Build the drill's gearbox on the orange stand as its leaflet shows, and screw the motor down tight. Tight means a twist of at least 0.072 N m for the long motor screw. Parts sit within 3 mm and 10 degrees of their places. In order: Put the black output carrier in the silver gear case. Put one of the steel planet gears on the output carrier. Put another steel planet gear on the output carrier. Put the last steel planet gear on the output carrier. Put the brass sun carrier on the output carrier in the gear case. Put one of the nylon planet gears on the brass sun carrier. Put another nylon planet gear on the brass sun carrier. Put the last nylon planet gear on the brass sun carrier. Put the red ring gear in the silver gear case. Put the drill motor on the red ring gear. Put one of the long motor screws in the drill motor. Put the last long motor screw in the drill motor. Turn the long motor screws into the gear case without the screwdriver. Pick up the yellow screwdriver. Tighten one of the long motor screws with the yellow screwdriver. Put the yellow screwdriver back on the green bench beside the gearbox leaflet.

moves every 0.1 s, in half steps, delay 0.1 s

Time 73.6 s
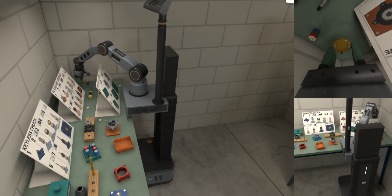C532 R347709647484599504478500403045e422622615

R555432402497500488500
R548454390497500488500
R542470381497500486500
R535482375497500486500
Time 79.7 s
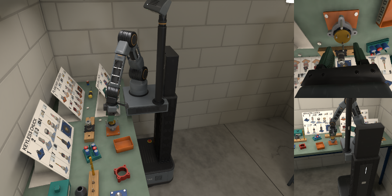C532 R440704507481598493533500406054e471586556

R465496543500554502500
R459498545500564504500
R457508543500570506500
R457518541500570506500
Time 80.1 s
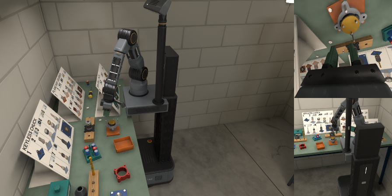C532 R433702515478598501498500400032e469585559

R457526537502570506500
R458528535502572506500
R460530533504570506500
R460530533504570506500
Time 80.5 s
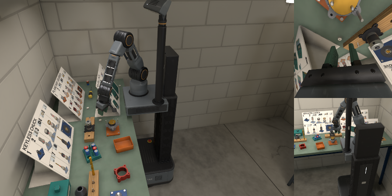C532 R423708524479597515443500418032e461590554

R462532535507566508500
R470536534509558507500
R480538532513548507500
R488536527513538507500
